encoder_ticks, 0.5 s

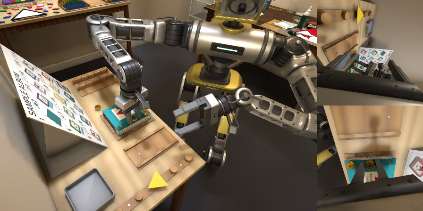R joints 103 67 -105 120 -87 85 166, 372 -274 53, 0 0 -100, 91 -40 0, 31. L joints 63 30 -78 127 17 -48 151, 412 -93 138, 56 -78 -29, 25 -17 95, 110. Torso joints 289. Base. Camera 796 -59 582, -69 -19 -70, -30 95 4
3221,2812,851,3417,1056,3012,3939,31,2766,2385,1163,3493,2239,1506,3767,110,289,0,0,2048

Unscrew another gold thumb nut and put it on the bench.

3220,2812,851,3417,1055,3012,3941,0,2766,2385,1163,3493,2239,1506,3767,110,289,0,0,2048
